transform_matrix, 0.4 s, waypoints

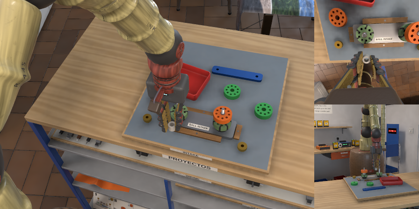R 496 -22 91, 0 0 -100, 12 -99 0, 20. Camera 9 -295 868, 53 34 -78, 44 -90 -9
matrix: 0.993 0.115 -0.003 0.496 0.115 -0.993 -0.003 -0.022 -0.003 0.003 -1.000 0.091; gripper: 0.020

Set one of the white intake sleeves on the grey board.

matrix: 0.994 0.112 0.004 0.493 0.112 -0.994 -0.006 -0.023 0.004 0.006 -1.000 0.045; gripper: 0.038
